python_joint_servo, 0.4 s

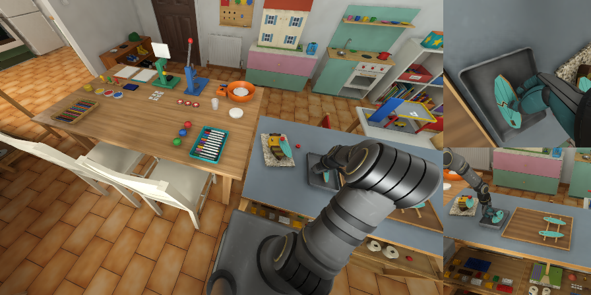R joints 17 29 -3 110 6 22 -136, 489 -181 32, 45 -63 -63, -7 67 -74, 1, tips 14 32 104, 18 46 105, 4 46 105. Torso joints 488. Base. Camera 10 182 671, 57 19 -80, 32 -95 0
arm.servo_j([0.294, 0.499, -0.055, 1.922, 0.100, 0.382, -2.371])
arm.gripper.move(0.001)
arm.move_thumb(0.014, 0.032, 0.104)
arm.move_index(0.018, 0.046, 0.105)
arm.move_middle(0.004, 0.046, 0.105)
torso.move(0.488)
base.move(0.000, 0.000, 0.000)

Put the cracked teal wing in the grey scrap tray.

arm.servo_j([0.294, 0.499, -0.054, 1.924, 0.100, 0.380, -2.371])
arm.gripper.move(0.005)
arm.move_thumb(0.014, 0.030, 0.104)
arm.move_index(0.018, 0.049, 0.106)
arm.move_middle(0.004, 0.048, 0.105)
